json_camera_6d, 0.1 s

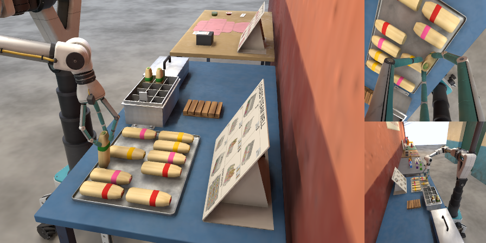R -249 57 1080, 18 88 44, -96 6 28, 35, tips 0 -15 197, 26 11 199, -26 10 199. Base. Camera 689, -1 -87 -49
{"arm": {"position": [-0.249, 0.057, 1.080], "rotation": [-0.222, 0.477, -0.851, -0.958, 0.058, 0.282], "gripper": 0.035, "thumb": [0.000, -0.015, 0.197], "index": [0.026, 0.011, 0.199], "middle": [-0.026, 0.010, 0.199]}, "base": [0.000, 0.000, 0.000]}

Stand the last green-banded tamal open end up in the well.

{"arm": {"position": [-0.245, 0.021, 1.072], "rotation": [-0.222, 0.477, -0.850, -0.957, 0.059, 0.283], "gripper": 0.016, "thumb": [0.000, -0.010, 0.195], "index": [0.007, 0.004, 0.194], "middle": [-0.006, 0.004, 0.194]}, "base": [0.000, 0.000, 0.000]}
